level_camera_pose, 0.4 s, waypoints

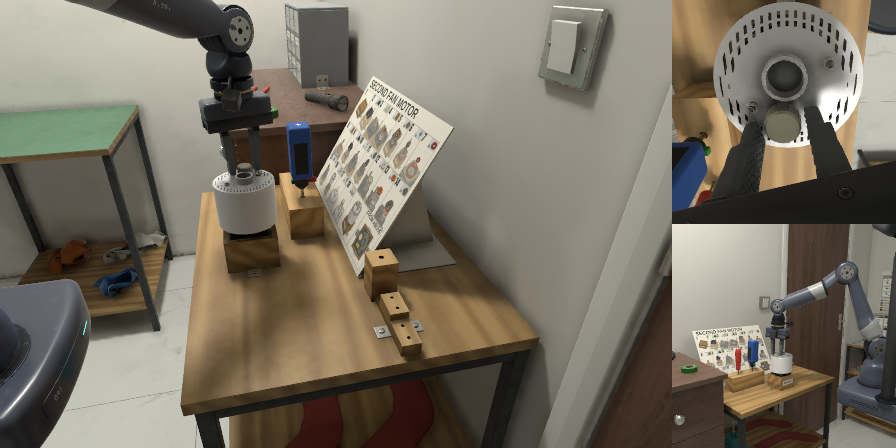R -169 290 722, 1 100 1, -89 2 -46, 34. Base. Camera 468, -1 50 87, 100 1 0
R458573431501600501411502454034 B500500500

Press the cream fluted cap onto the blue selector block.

R458569431502600501411502454050
